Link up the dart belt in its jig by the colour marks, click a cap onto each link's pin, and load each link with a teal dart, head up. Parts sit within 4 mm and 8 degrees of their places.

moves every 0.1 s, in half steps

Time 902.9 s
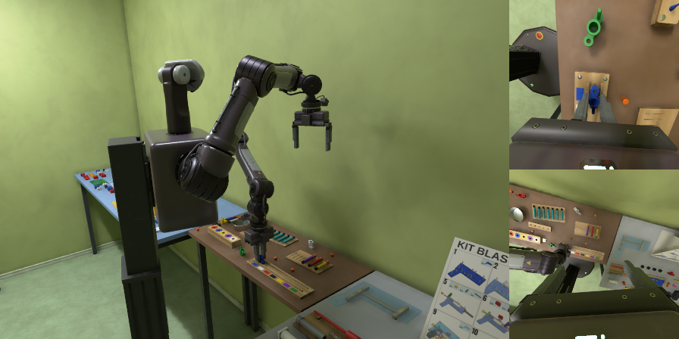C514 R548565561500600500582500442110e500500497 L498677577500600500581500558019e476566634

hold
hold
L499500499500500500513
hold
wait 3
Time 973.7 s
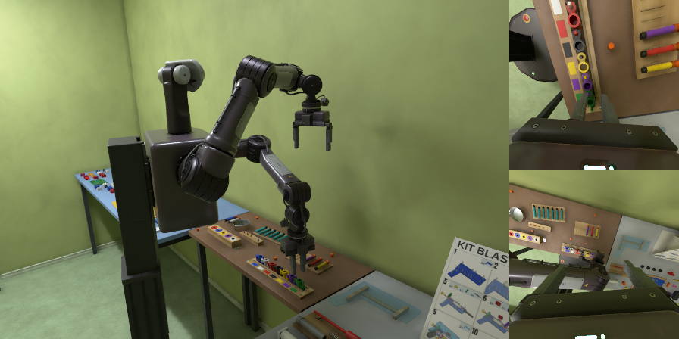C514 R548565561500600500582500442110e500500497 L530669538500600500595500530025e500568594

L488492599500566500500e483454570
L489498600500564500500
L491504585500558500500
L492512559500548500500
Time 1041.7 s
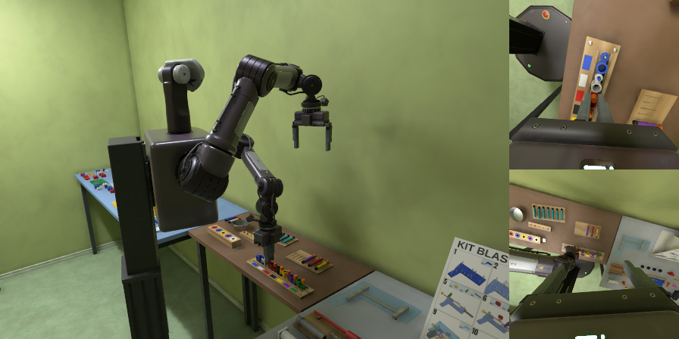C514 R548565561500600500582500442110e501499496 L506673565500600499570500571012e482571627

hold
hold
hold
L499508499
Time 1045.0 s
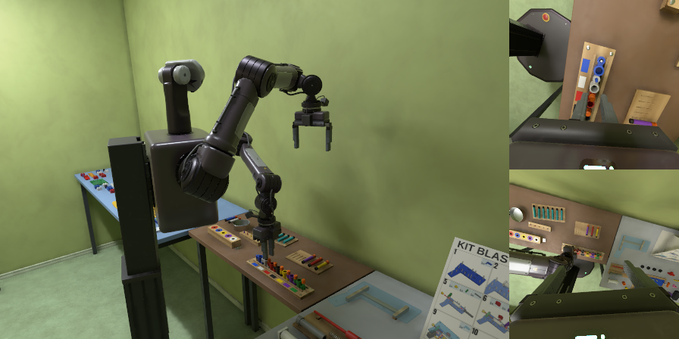C514 R548565561500600500582500442110e500500497 L505669569500600499571500570023e479568631

L466492602500502500500
L462498612500504500500e405480566
L461500615501504501500e400480560
L461498615501504501500e395486548
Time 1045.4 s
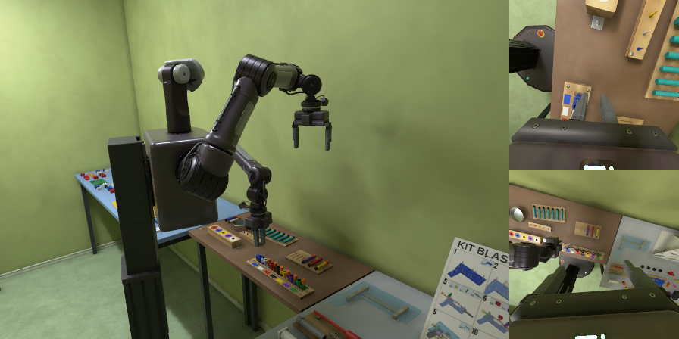C514 R548564562500600500582500442110e501499496 L497668594500600499573500569023e458564646

L460498613e392488540
L461498615501502499500e393488528
L463500616501504499500
L461500615
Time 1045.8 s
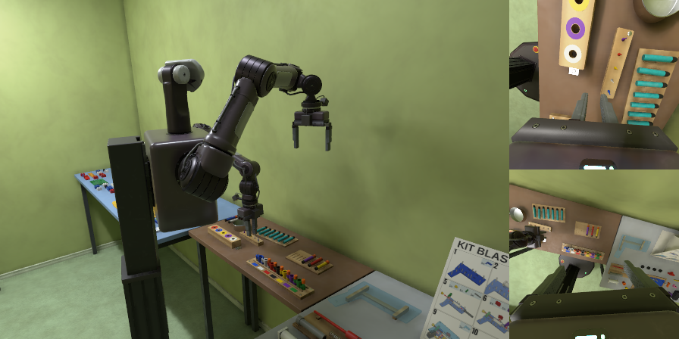C514 R548565561500600500582500442110e500500496 L489668616501600499574500567023e433561652

L460498616501504501500
L461498615
L463498616503504500500
L461498615
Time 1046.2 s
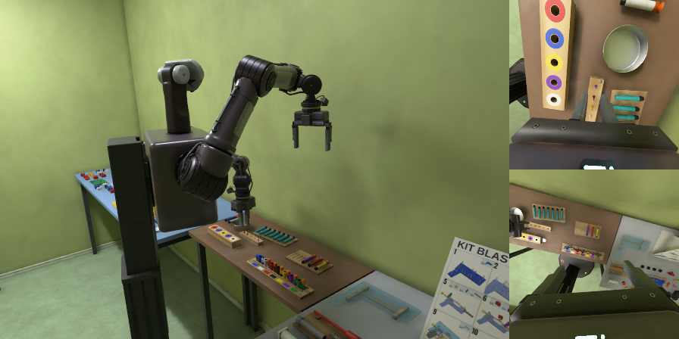C514 R548565561500600500582500442110e501500496 L481669642500600499576501565023e416562652

L461498615500504500500
L461498615
L461498615503504500500
L463498613503504500500
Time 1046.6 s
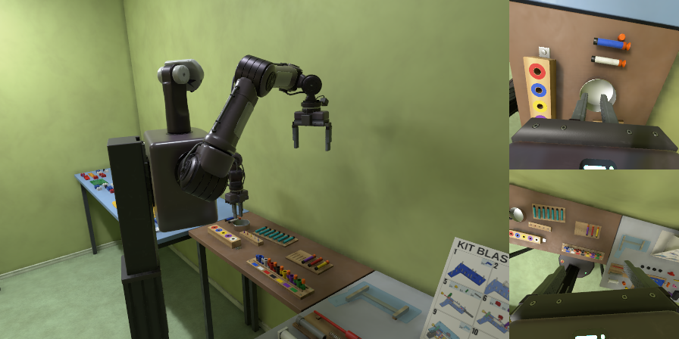C514 R548565561500600500582500442110e501500496 L471669671500600499578500563023e409563650

L463498613
L465498606503502500500
L471506587503504500500
L478514561
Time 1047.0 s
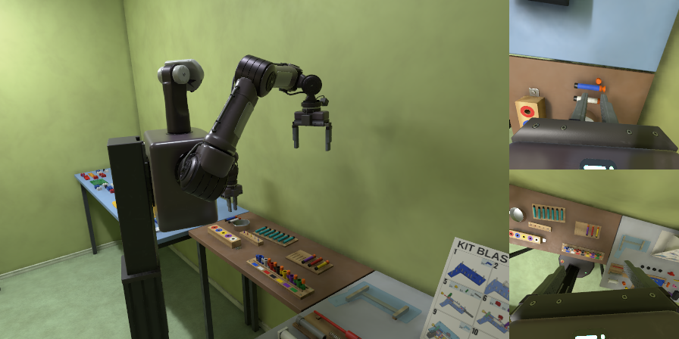C514 R548565561500600500582500442110e501500496 L463670694500600500579500561023e414563651

L487520531
L497522508
L500518497
L499512496500500500500
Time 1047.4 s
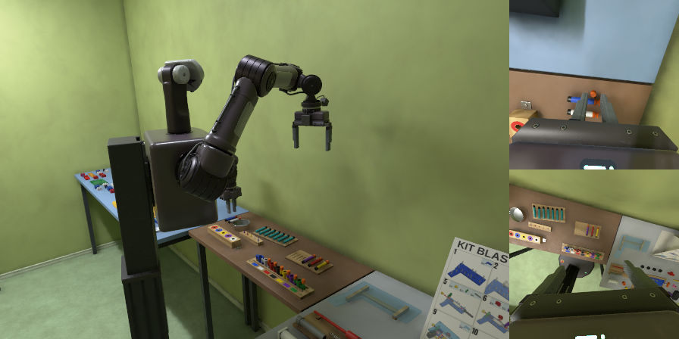C514 R548565561500600500582500442110e501500496 L462674699500600500580500561023e418565652

L499506496
L500502497
hold
hold
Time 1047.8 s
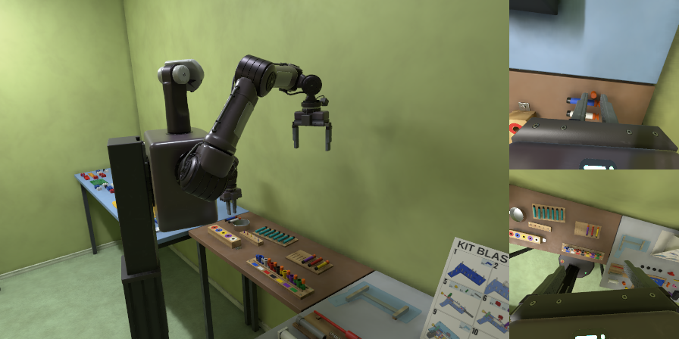C514 R548565561500600500582500442110e501500496 L462676699500600500580500560023e419565652

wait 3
L497496497
hold
L499496496
hold
hold
L499510496
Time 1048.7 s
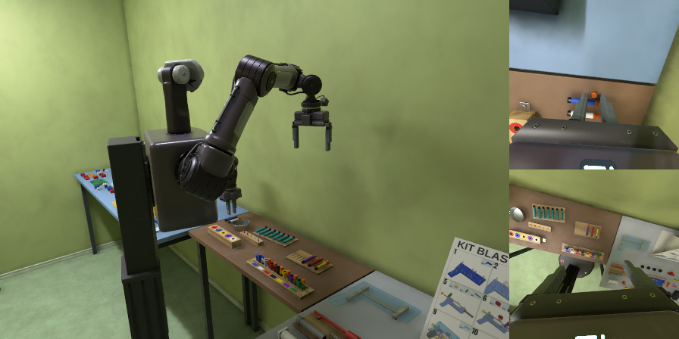C514 R548565561500600500582500442110e501500496 L462675698500600500580500561023e419565652

L499524496
L499530496
L500526497501500499477
L500516497
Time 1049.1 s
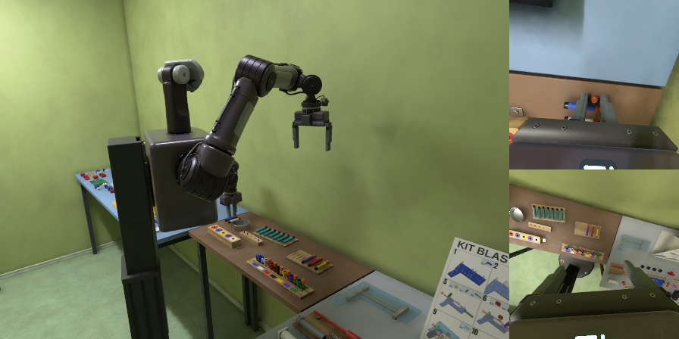C514 R548565561500600500582500442110e501500496 L462681698500600500580500560023e422567652

L499502499500500500500
hold
hold
hold
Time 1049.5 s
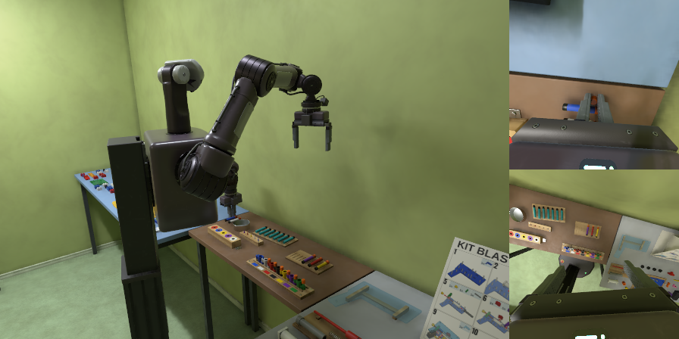C514 R548565561500600500582500442110e501500496 L462682698500600500580500560012e422567652

L497496497
L497482497
L499462496
L502438487
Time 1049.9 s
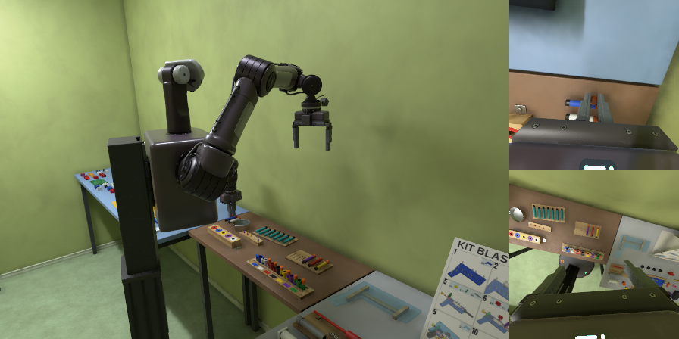C514 R548565561500600500582500442110e501500496 L462677698500600500580500560012e420566652

L507424472
L517442436
L527470399
L533486382
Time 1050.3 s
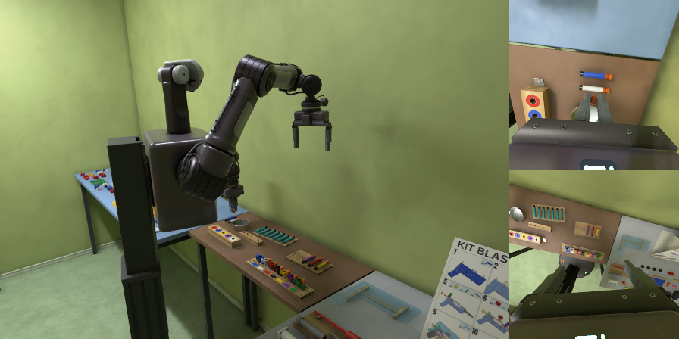C514 R548565561500600500582500442110e501500496 L467667682500600501580500560012e409563650

L535492381
L532496381
L533494382
L533494382
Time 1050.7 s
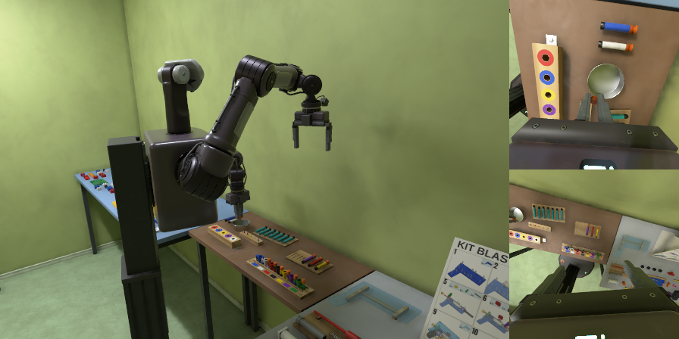C514 R548565561500600500582500442110e501500496 L474666659500600501580500560012e408563650

L532494381
L532494381e551498511
L533494382e563498510
L534494384e576496509
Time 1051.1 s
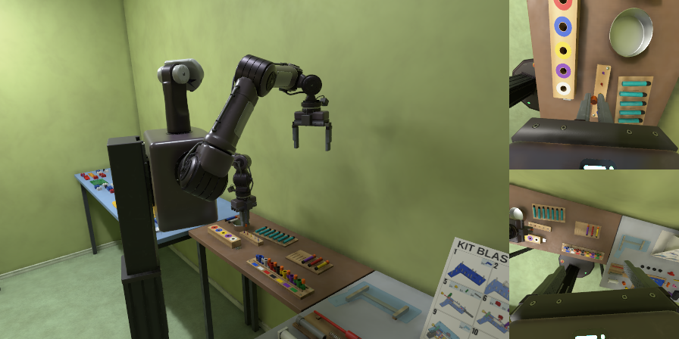C514 R548565561500600500582500442110e501499496 L482665634500600500580500560012e418563652

L532494381
L533492382
L530494382
L533496382
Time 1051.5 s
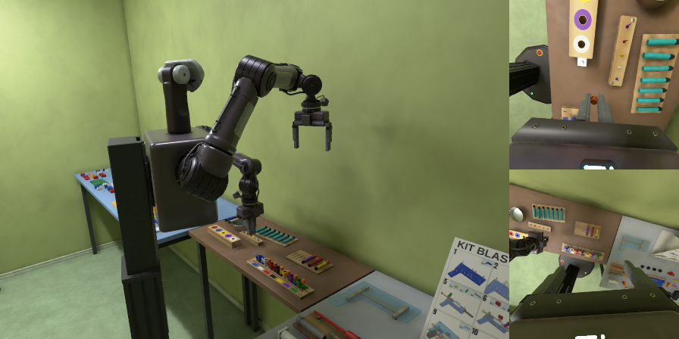C514 R548565561500600500582500442110e501500496 L490664605500600500580500560012e439564651

L533494382e617506468
L532494384
L531494389
L525494406
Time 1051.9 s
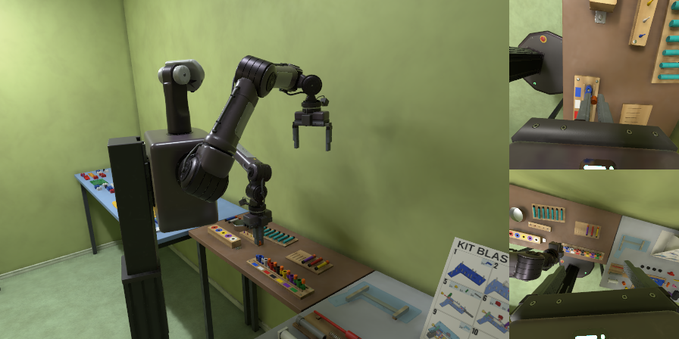C514 R548565561500600500582500442110e500500497 L498663581500600500580500560012e464566642

L517498427e568496453
L510512461e544488468
L503524489e519498482
L499524499
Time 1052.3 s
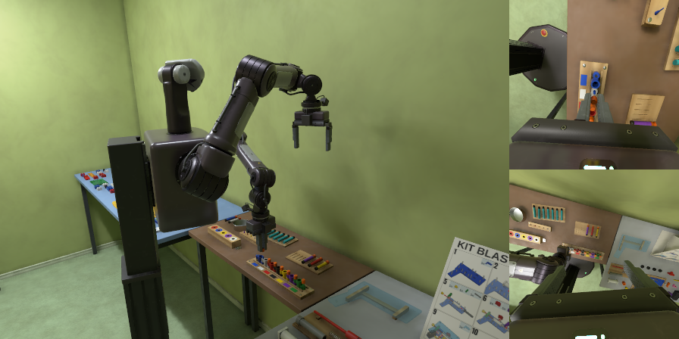C514 R548565561500600500582500442110e500499497 L500666573500600500580500561012e475566635

L497516500
L499510499
hold
L499500499
L499500499
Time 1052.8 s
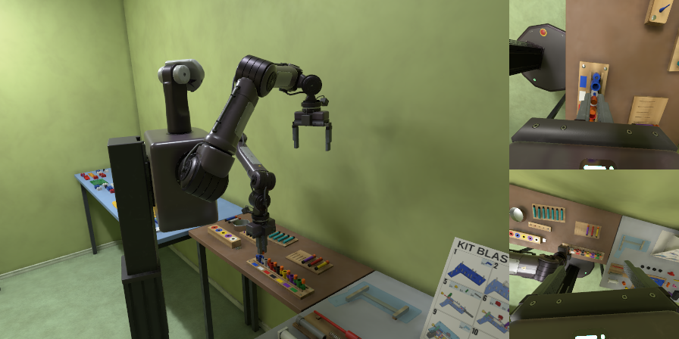C514 R548565561500600500582500442110e500500497 L500668573500600500580500560012e475567635

hold
hold
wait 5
L500500500
hold
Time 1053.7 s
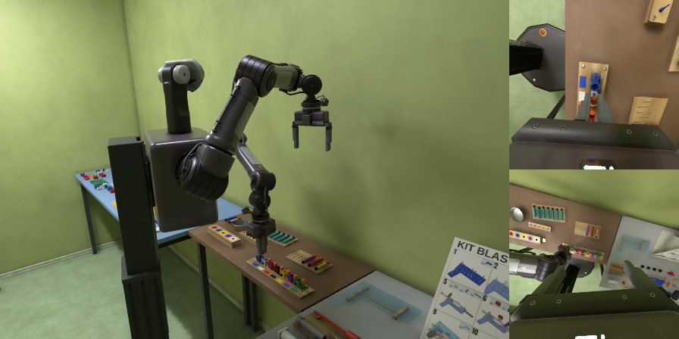C514 R548565561500600500582500442110e500500497 L500669574500600500580500560012e475567635

hold
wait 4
L499504499
L499510499
L500510497
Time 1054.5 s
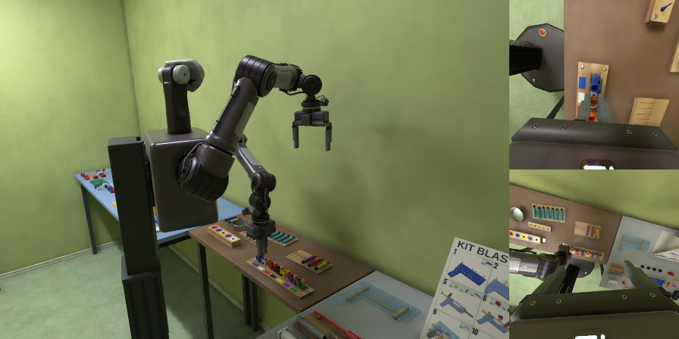C514 R548565561500600500582500442110e500500497 L500670574500600500580500560012e475568635

L499506496
L499504496499500501500
L500504497
L500502497
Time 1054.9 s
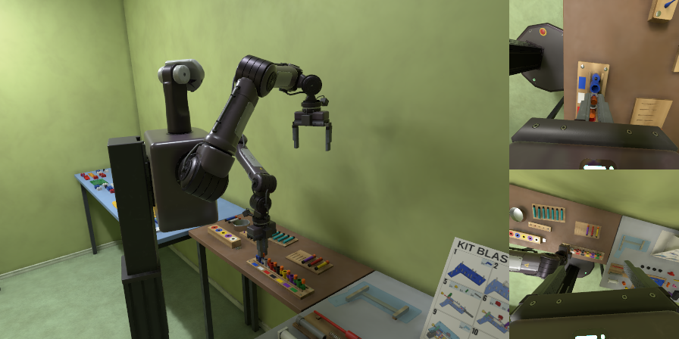C514 R548565561500600500582500442110e500500497 L500672574499600499580501560012e475569634

L499502499
L499504499
L499506499
L497506497
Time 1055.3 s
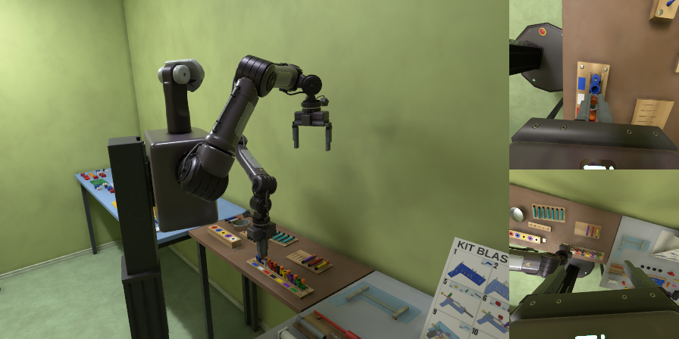C514 R548565561500600500582500442110e500500497 L500673574499600499580501560012e475570634

L497504497
L499502499
hold
hold
L499508499
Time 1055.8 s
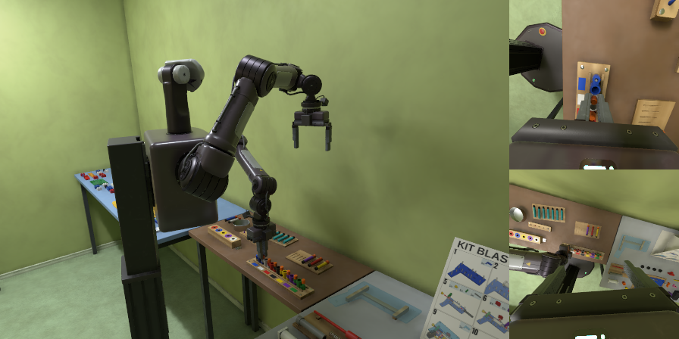C514 R548565561500600500582500442110e500500497 L500673574499600499580501560012e475570634

L499516499
L499522499
L497528500
L497528500500500500500
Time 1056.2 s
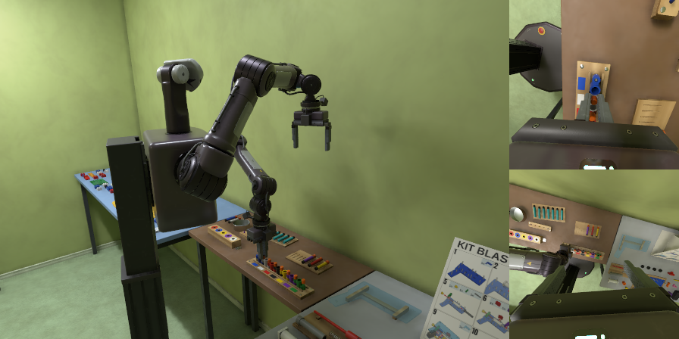C514 R547564561500600500582500442110e501500497 L500674573500600499580501560012e475571634

hold
L497514500
L497502500
L497500500
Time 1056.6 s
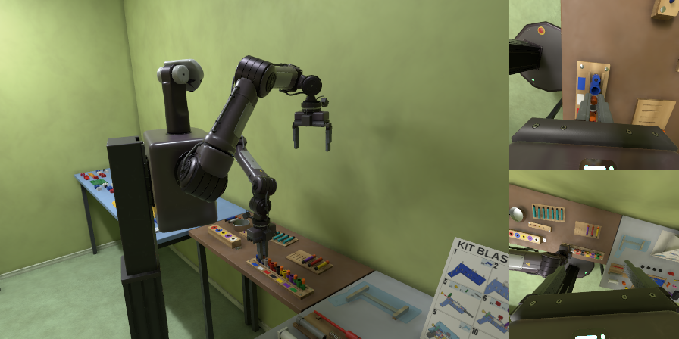C514 R548565561500600500582500442110e501500497 L500674573500600499580501560012e475571634

hold
hold
hold
hold
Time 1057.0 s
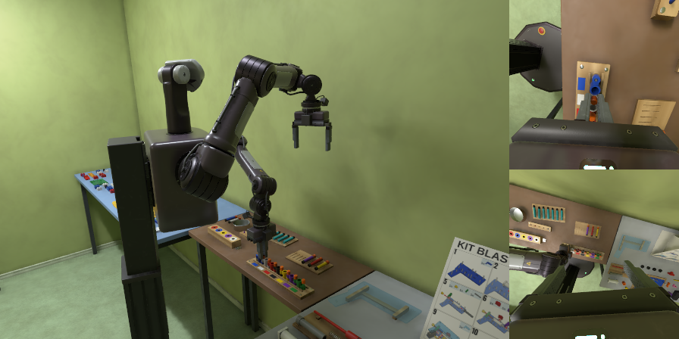C514 R548565561500600500582500442110e500500497 L500674573500600499580501560012e475571634

hold
L499496499
L499492499
hold
hold
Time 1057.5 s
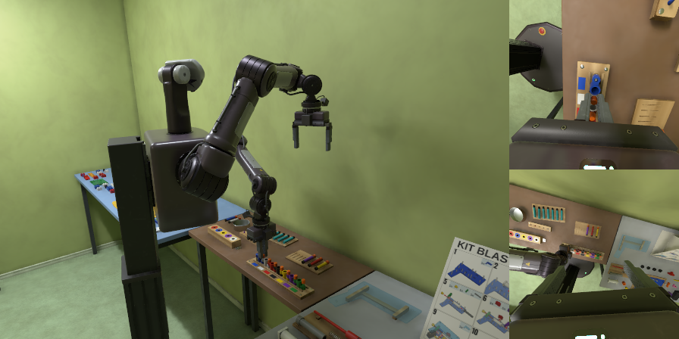C514 R548565561500600500582500442110e500500497 L500673573500600499580501560012e475570634

hold
R504500483500498500500 L499502499
R508504468500496500500 L499506499500502500511
R513522455500492500500
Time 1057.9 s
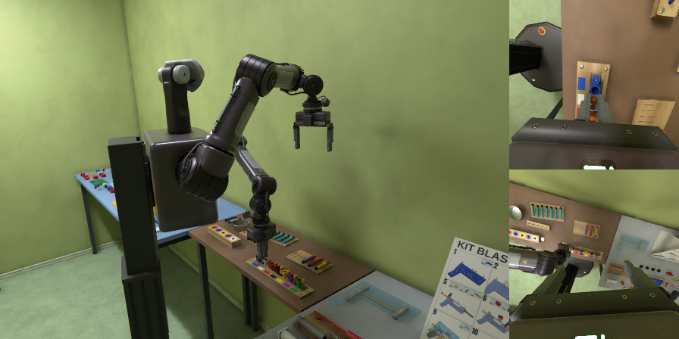C514 R549565558500600500582500443110e501499494 L500673573500600499580501560012e475571634

R516544453500488500500 L499498499503500500507
R511578468500486500500 L499484501503504500500
R502604487500484500500 L504472507500512500500
R497614497500484500500e550538486 L517474530503534500500e495468507
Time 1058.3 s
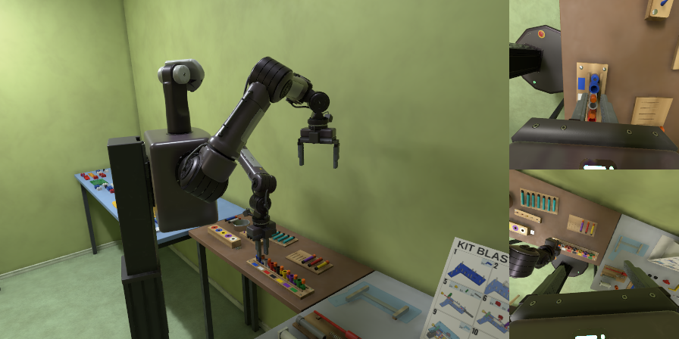C514 R552581552500600500588500452110e511503485 L500671574500600500583500556023e474569635

R496614501501486499500e543538496 L533482557507558499500e494462508
R497612500501486499500e524524500 L548492581509574498500e485464514
R497612497500486500500e543548512 L556496596509582498500e480468516
R497614497499486499500e552562515 L560498600510586496500e481470515
